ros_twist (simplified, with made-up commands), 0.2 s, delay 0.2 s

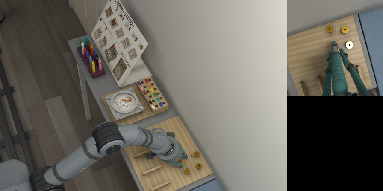R 772 -28 881, 45 -2 -89, 40 -89 22, 32. Base. Camera 287 -559 2295, 27 52 -81, 91 -41 4

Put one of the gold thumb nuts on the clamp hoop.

twist: {linear: {x: -0.011, y: 0.120, z: 0.071}, angular: {x: 0.00, y: 0.00, z: 0.02}}
gripper: {position: 0.024}
cmd_vel: {linear: {x: 0.000, y: 0.000}, angular: {z: 0.00}}
